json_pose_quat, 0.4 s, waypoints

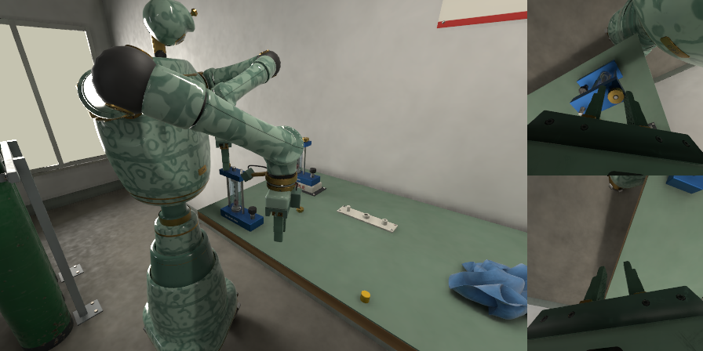R 488 -276 115, -1 0 -100, -1 100 0, 31. L 266 -51 189, 0 1 -100, -34 94 1, 34. Base. Camera 574 -763 467, -23 89 -39, 97 24 -1
{"right": {"position": [0.488, -0.276, 0.115], "rotation": [0.003, 0.003, -1.000, 0.001], "gripper": 0.031}, "left": {"position": [0.266, -0.051, 0.189], "rotation": [0.001, 0.173, -0.985, -0.003], "gripper": 0.034}, "base": [0.000, 0.000, 0.000]}

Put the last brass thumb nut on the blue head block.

{"right": {"position": [0.494, -0.186, 0.105], "gripper": 0.039}, "left": {"position": [0.268, -0.050, 0.212], "rotation": [0.000, 0.176, -0.984, -0.003], "gripper": 0.039}, "base": [0.000, 0.000, 0.001]}
